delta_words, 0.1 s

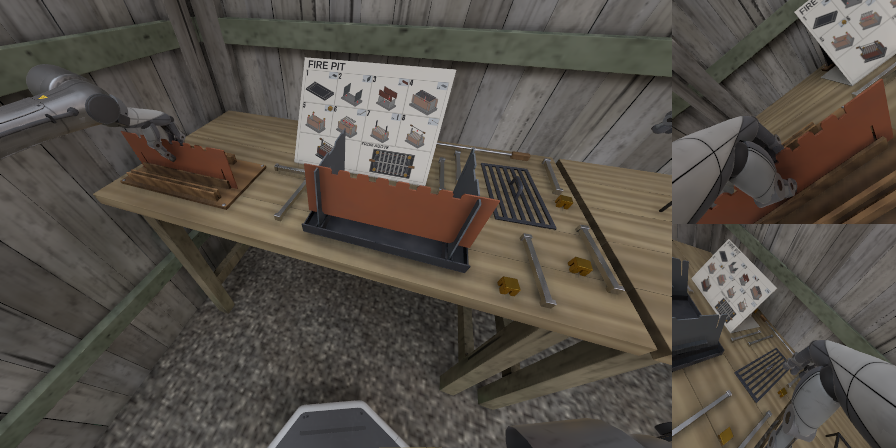R 515 160 304, 0 100 0, -7 0 100, 104, tips 9 -10 133, 25 112 135, 7 113 135, -11 113 131. L -443 343 601, 3 99 10, -32 11 -94, 14, tips 16 -34 134, 25 -64 136, 6 -66 135, -11 -66 131. Base. Camera 426, 0 72 69, 100 0 0

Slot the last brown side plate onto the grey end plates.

R right 0 tipaway 0 L right 1 down 9 tipaway 0 close 8t501496500i500506500m500505500r500505500 B500500500
